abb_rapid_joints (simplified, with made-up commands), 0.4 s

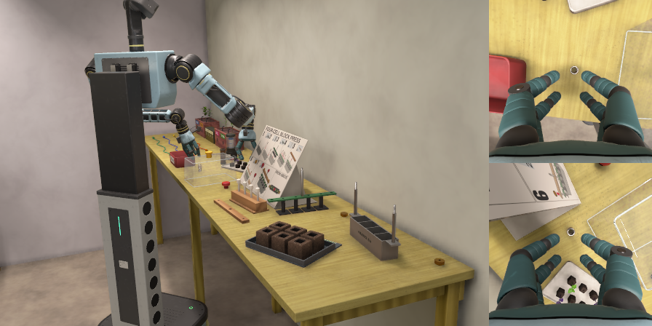R joints 19 42 -30 90 -132 102 94, 400 -327 102, -25 -4 -97, -30 95 4, 30, tips 19 -23 131, 19 23 131, -19 23 131, -19 -23 131. L joints 36 20 -75 95 -151 71 -57, 422 -17 88, 27 -20 -94, -61 -79 -1, 30, tips 19 23 131, 19 -23 131, -19 -23 131, -19 23 131. Torso joints 904. Base. Camera -1587 -1275 622, 87 42 -24, 43 -90 -4
T_ROB_R: MoveAbsJ [18.7,41.8,-29.6,89.7,-132.1,102.0,93.7], v10, fine, tool0;
T_ROB_R: g_MoveTo 29.7;
T_ROB_R: Set_thumb [18.6,-22.9,131.2];
T_ROB_R: Set_index [18.6,23.0,131.3];
T_ROB_R: Set_middle [-18.6,23.0,131.3];
T_ROB_R: Set_ring [-18.6,-23.0,131.3];
T_ROB_L: MoveAbsJ [36.1,20.0,-74.5,95.1,-151.3,71.3,-56.7], v10, fine, tool0;
T_ROB_L: g_MoveTo 29.9;
T_ROB_L: Set_thumb [18.6,22.9,131.2];
T_ROB_L: Set_index [18.6,-23.2,131.1];
T_ROB_L: Set_middle [-18.6,-23.2,131.1];
T_ROB_L: Set_ring [-18.6,23.2,131.1];
Set_torso [904.0];
Set_base [0.0,0.0,0.0];

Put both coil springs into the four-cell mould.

T_ROB_R: MoveAbsJ [22.1,37.6,-31.9,78.6,-133.6,102.4,99.7], v150, fine, tool0;
T_ROB_R: g_MoveTo 30.0;
T_ROB_R: Set_thumb [18.6,-22.7,131.2];
T_ROB_R: Set_index [18.6,23.3,131.4];
T_ROB_R: Set_middle [-18.6,23.3,131.4];
T_ROB_R: Set_ring [-18.6,-23.3,131.4];
T_ROB_L: MoveAbsJ [35.4,18.3,-75.3,92.1,-152.1,68.6,-57.0], v50, fine, tool0;
T_ROB_L: g_MoveTo 30.1;
T_ROB_L: Set_thumb [18.6,23.1,130.8];
T_ROB_L: Set_index [18.6,-22.7,131.5];
T_ROB_L: Set_middle [-18.6,-22.7,131.5];
T_ROB_L: Set_ring [-18.6,22.7,131.5];
